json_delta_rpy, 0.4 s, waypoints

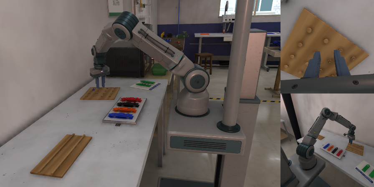R 611 -226 83, 11 -12 -99, 68 73 -2, 26. Base. Camera 127 945 499, 18 -92 -36, -98 -18 -3

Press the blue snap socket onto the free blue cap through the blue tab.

{"arm": {"position": {"x": 100.9, "y": -112.4, "z": -23.1}, "rotation": {"roll": -0.9, "pitch": -2.8, "yaw": -10.7}}}
